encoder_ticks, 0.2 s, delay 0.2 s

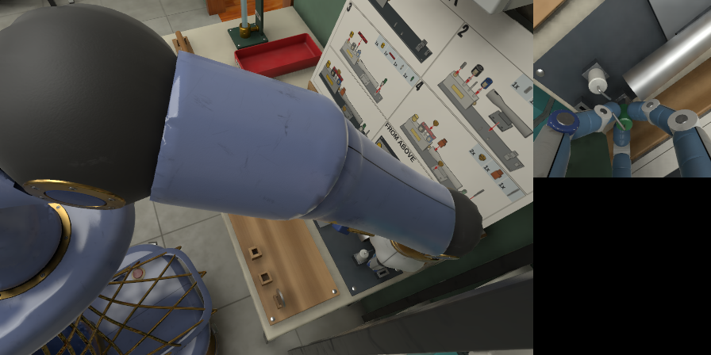R joints 44 53 11 79 5 41 -53, 561 -315 43, 24 9 -97, 95 19 25, 10, tips 0 -11 146, 11 8 145, -13 7 146. Torso joints 542. Base. Camera 278 -332 593, 29 40 -87, 82 -57 2
2552,2648,2175,2948,2109,2514,1442,10,0,-11,146,11,8,145,-13,7,146,542,0,0,2048

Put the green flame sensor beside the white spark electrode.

2457,2672,2099,2877,2053,2591,1532,0,0,-1,141,-1,0,138,1,0,139,542,0,0,2048
